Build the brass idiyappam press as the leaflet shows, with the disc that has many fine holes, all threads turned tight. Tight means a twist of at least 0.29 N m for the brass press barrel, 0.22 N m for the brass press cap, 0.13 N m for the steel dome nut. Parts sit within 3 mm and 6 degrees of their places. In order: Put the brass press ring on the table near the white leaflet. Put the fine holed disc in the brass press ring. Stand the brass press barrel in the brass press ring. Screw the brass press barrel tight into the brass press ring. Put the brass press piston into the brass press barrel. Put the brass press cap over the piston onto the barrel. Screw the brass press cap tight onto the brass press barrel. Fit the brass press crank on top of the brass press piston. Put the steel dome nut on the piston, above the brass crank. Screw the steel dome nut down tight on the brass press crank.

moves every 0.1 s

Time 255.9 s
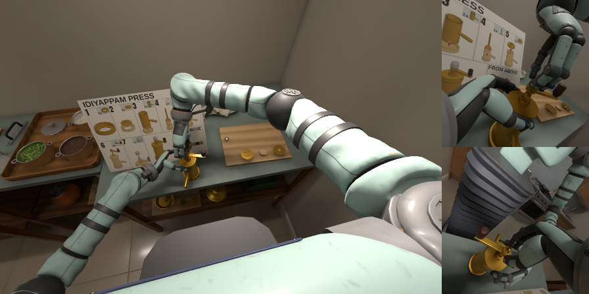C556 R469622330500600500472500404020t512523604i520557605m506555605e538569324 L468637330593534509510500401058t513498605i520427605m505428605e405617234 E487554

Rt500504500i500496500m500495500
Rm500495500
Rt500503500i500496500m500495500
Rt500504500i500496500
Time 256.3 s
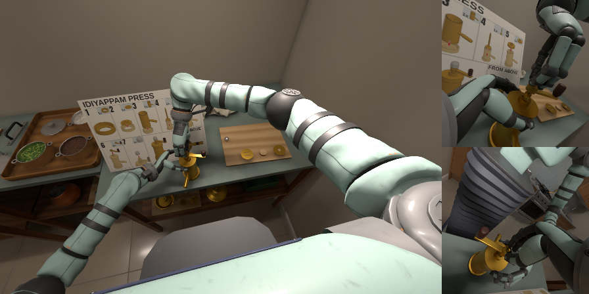C556 R469622330500600500472500404011t512527604i520553605m506549605e538569324 L468637330593534509510500401058t513498605i520427605m505428605e405617234 E487554

Ri500496500m500498500
Rt500503500i500496500
Ri499500500m500498500
Rt501506498i499498499m500496498
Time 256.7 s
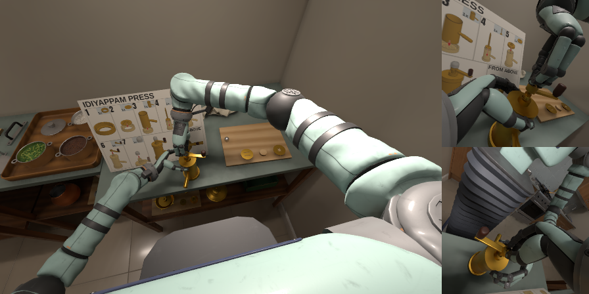C556 R469622330500600500472500404004t513531604i520549605m506547605e538569324 L468637330593534509510500401058t513498605i520427605m505428605e405617234 E487554

Rt501500500i500501500m500499500
Rt500503499i500498500m500499499
R501499499t500505498i500497499m499498499
Rt500505498i500497499
hold
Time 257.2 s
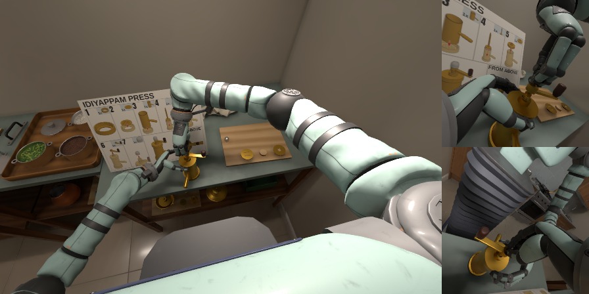C556 R469623330500600500472500404000t513536602i520546604m505544604e538569324 L468637330593534509510500401058t513498605i520427605m505428605e405617234 E487554

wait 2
R501500500
hold
R501502499
R501504499t500500501m501500500
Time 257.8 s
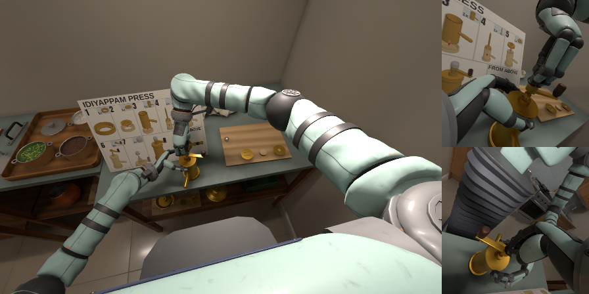C556 R470623330500600500472500404000t513537602i520546604m505544604e538570324 L468638330593534509510500401058t513498605i520427605m505428605e405617234 E487554

R501505499t500498501i500501501m501501501
R501508499
R501511500t501500500i500501501m500501501
R501513500t500502500
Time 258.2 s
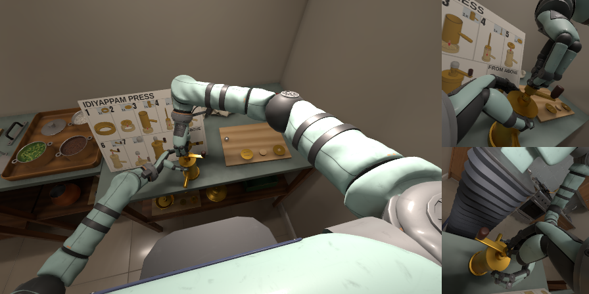C556 R469625331500600500472500404000t513534603i519545604m505543603e537571324 L467638330593534509510500401058t513498605i520427606m505427605e405617234 E487554

R501512500t501504499i500501500m500500501
R501511500
Rt501504499i500500501m500499500
hold
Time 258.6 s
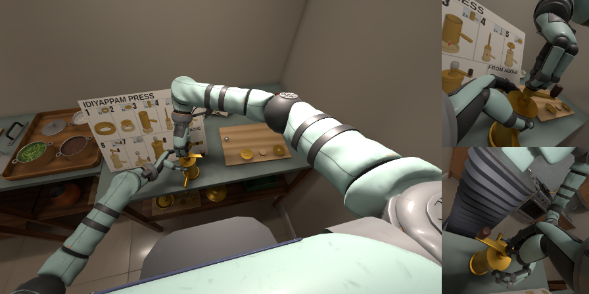C556 R469625331499600500472500404000t513535603i519545604m505543604e537571324 L467638331593534510510500401058t513498605i520427605m505427605e405617235 E487554

R501510500
R501507500
R501502500
R501494500t501504499
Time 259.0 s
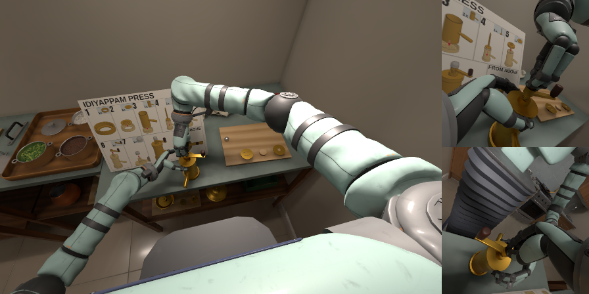C556 R469625331500600500472500404000t513534603i519545604m505543604e537571324 L467638330593534509510500401058t513498605i520427606m505427605e405617234 E487554

R501489500t500502499m500501500
R501488499t500501500
R501492498t500499501m500503501
R501496499t500496501i500501500m500504501
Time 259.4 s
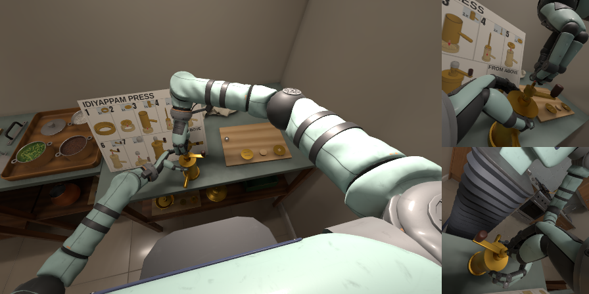C556 R469621330500600500472500404000t513535603i519546605m505544604e538569324 L468638330593534509510500401058t513498605i520427606m505428605e405617234 E487554

Rt500496501m500503501
hold
hold
hold
R501497499t500493500i500507500m500507500
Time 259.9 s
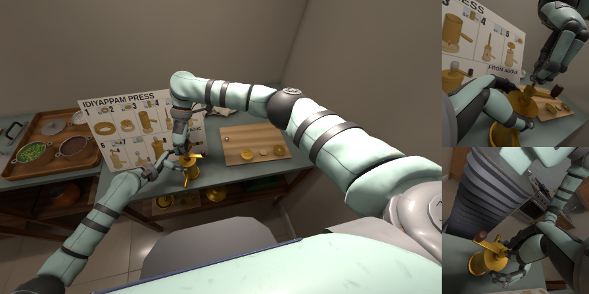C556 R470621330500600500472500404002t513532604i520547605m505547605e538569324 L468638330593534509510500401058t513498605i520427606m505428605e405617234 E487554

R502493500t500488500i500512500m500512500
R505488503500501500500t500484500i500516500m500515500
R510486509500504500500
R521498521500513500500m500506500 L501499499
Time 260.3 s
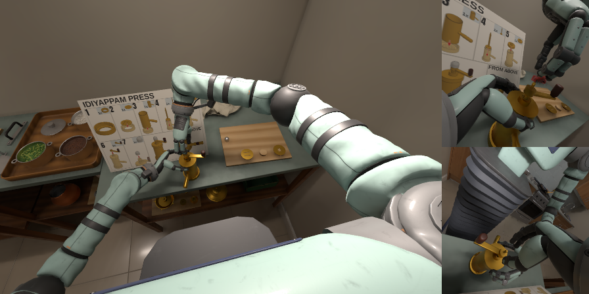C556 R472617332500600500469500405031t513518604i520562605m505561605e541567325 L468638330593534509510500401058t513498605i520427606m505428605e405617234 E487554

R531514532500524500500
R536524536500533500500t500499500
R536527536500537500500
R535528535500539500500e540513494
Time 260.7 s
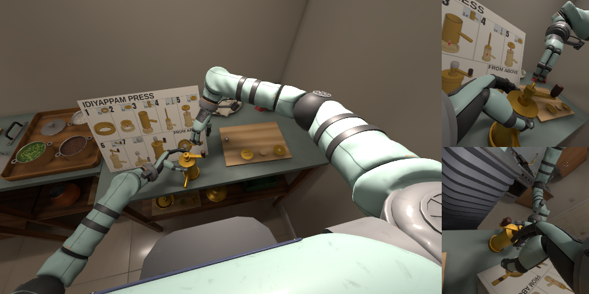C556 R486626348500600499430500429036t513515604i520564605m505563605e558572324 L467638330593534509510500401058t513498605i520427606m505428605e405617233 E487554

R534528535500541500500e538511492
R534528535501540500500
R533528534501537500500
R529528530501532500500
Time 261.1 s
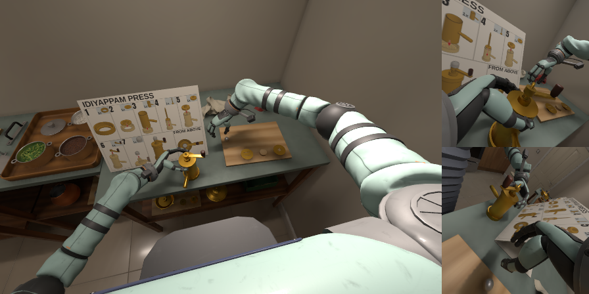C556 R501639364500600499402500482036t513515604i520564605m505563605e572577321 L467637330593534509510500401058t513498605i520427606m505428605e405617233 E487554

R523528525501525500500
R514522515501515500500
R506515506501507500500
R502507501
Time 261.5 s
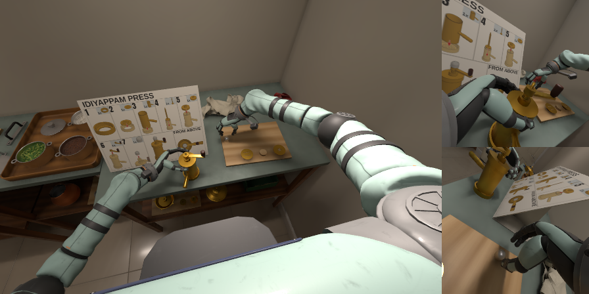C556 R508650371500600499400500508036t513515604i520564605m505563605e573582318 L467637330593534509510500401058t513498605i520427606m505428605e405617233 E487554

R500501499
hold
hold
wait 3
R499498499
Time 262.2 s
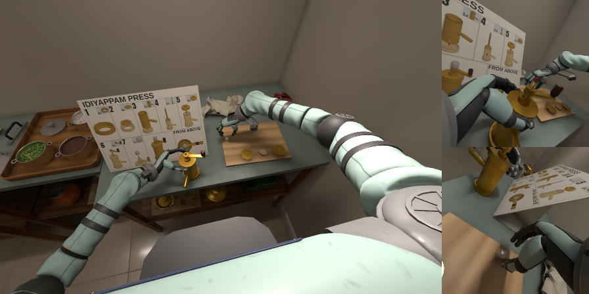C556 R508650371500600500400500508036t513515604i520564605m505563605e573583318 L467637330593534509510500401058t513498605i520427606m505428605e405617234 E487554

hold
hold
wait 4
R500503498
R500509498
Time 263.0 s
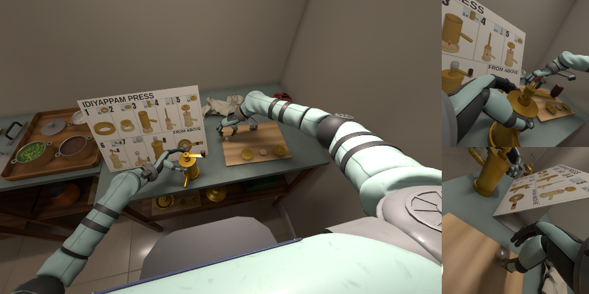C556 R508651371500600500400500508036t513515604i520564605m505563605e573583318 L467637330593534509510500401058t513498605i520427606m505428605e405617234 E487554

R500514499
R499517499
R500514499
R500508499
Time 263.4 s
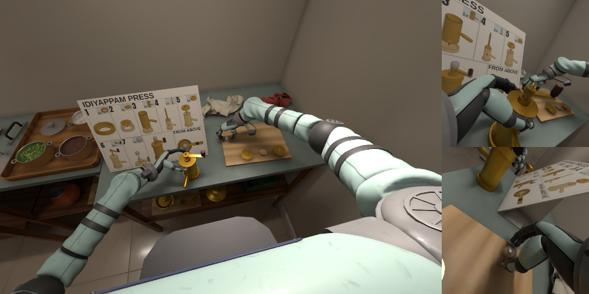C556 R508658371500600500400500508036t513515604i520564605m505563605e569587316 L467637330593534509510500401058t513498605i520427606m505428605e405617234 E487554

hold
R500499499
hold
Lt497482499
Rt500503500i500498500m500498500
Rt500505500i500496500m500495500
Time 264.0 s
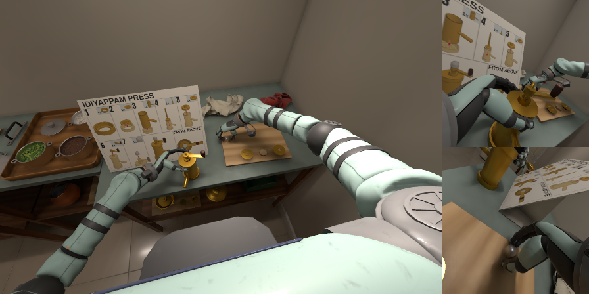C556 R508659371500600500400500508036t513515604i520563605m505563605e568587316 L467637330593534509510500401058t513498604i520427606m505428605e405617234 E487554

hold
Rt500504500i500496500m500495500
Rt500503500i500496500m500495500
Rt500503500m500495500
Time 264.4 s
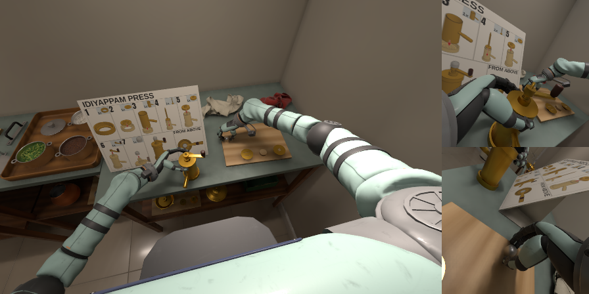C556 R508659371500600500400500508025t513520604i520558605m505557605e568587316 L467637330593534509510500401058t513498604i520427606m505428605e405617234 E487554

Rt500503500i500496500m500495500
Rt500503500i500496500m500495500
Rt500504500m500495500
Rt500499500i500496500m500501500
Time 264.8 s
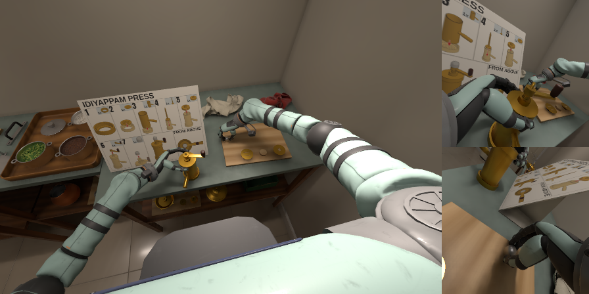C556 R507659371500600500400500508018t513522604i520554605m505552606e568587316 L467637330593534509510500401058t513498604i520427606m505428605e405617234 E487554

Ri500496500m500501500
Rt500501499i501500500m500499499
Rt500507499m500496499
Rt500509499i500500499m500495499
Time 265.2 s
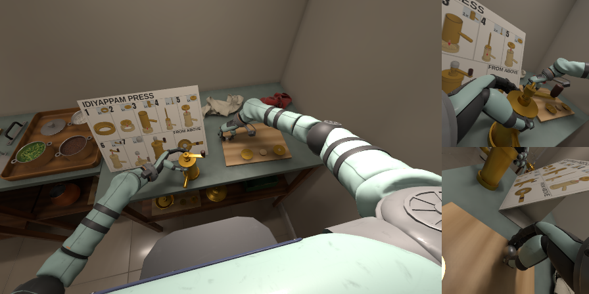C556 R508659371500600500400500508018t513522604i520553605m505552605e568587316 L467637330593534509510500401058t513498604i520427606m505428605e405617234 E487554

R500499499t500506499m500497499
Rt500503499
Rt500504499i499498500
Rt500505499m500497499
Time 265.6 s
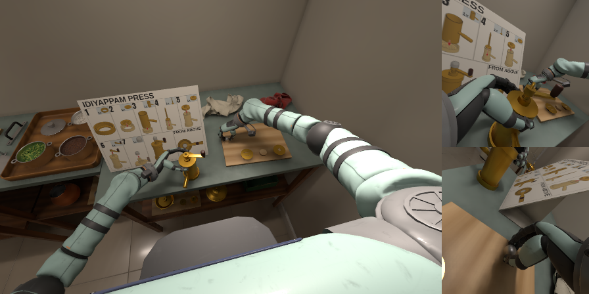C556 R507659371500600500400500508017t513523604i520553605m505551605e568587316 L467637330593534509510500401058t513498604i520427606m505428605e405617234 E487554

hold
hold
R500496499
R500492499
